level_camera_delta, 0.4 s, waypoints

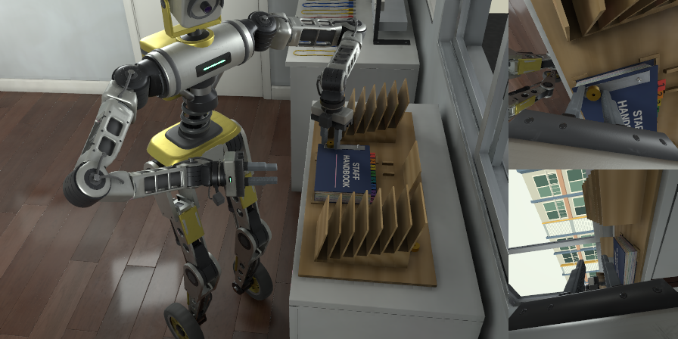R 1 873 1086, 100 1 -4, -1 100 -9, 30. L 177 945 1312, 0 100 0, 79 0 -61, 31. Base. Camera 1894, -3 62 78, 100 5 0

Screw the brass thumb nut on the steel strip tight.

R500500500500500500500 L499500500500500500469 B500500500
